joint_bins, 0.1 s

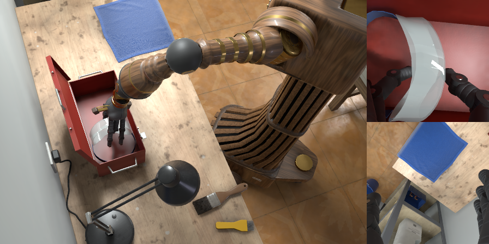R joints 112 -21 5 9 -115 -66, 666 19 1393, 0 0 -100, 0 100 0, 126, tips 0 -75 145, 23 74 147, 0 74 147, -23 74 147. L joints -59 134 94 -98 22 6, 534 559 947, 23 25 -94, 73 -68 0, 36, tips 0 28 145, 23 -87 142, 0 -26 147, -23 -87 142. Torso joints 845. Camera 102 1158 2409, 11 -45 -89, -91 -41 9

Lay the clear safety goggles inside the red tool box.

129 128 126 128 129 128 255 128 128 128 128 128 128 128 128 128 128 128 128 130 127 129 129 129 127 72 128 130 129 128 128 128 128 124 129 128 128 128 128
